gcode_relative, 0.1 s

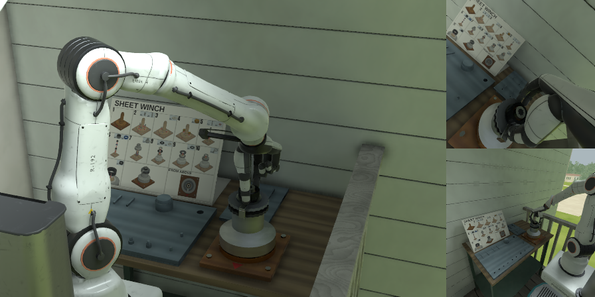R 529 -208 201, 1 -1 -100, 99 11 1, 68, tips 21 22 176, 33 111 178, 9 111 178, -14 57 94, -30 55 84. Base. Camera -803 -580 952, 86 29 -42, 32 -95 1

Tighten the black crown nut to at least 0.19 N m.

G91 G1 X0.0 Y0.0 Z0.0 A0.0 B0.2 C7.4 S67.8
